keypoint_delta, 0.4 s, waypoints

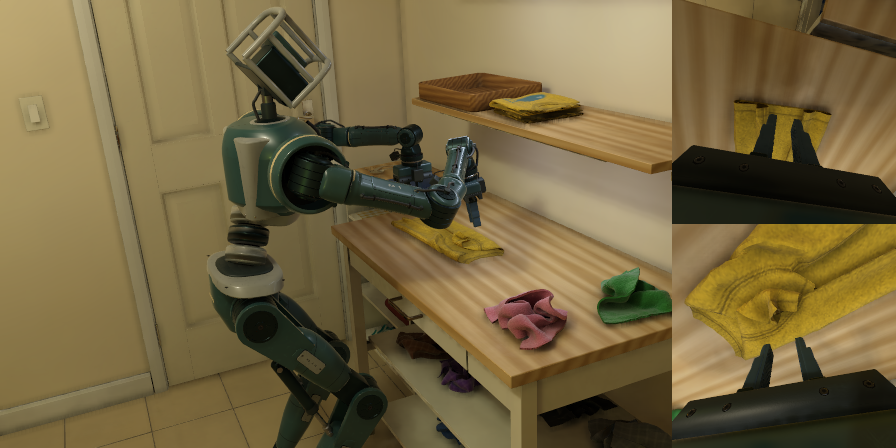R 323 674 1829, 16 99 -1, -5 2 100, 32. L 179 681 2058, 0 100 1, 94 -1 34, 22. Base. Camera 1524, -3 33 94, 100 9 0

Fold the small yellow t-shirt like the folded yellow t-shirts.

R502529503498502509486501499 L500500500500500500500500500
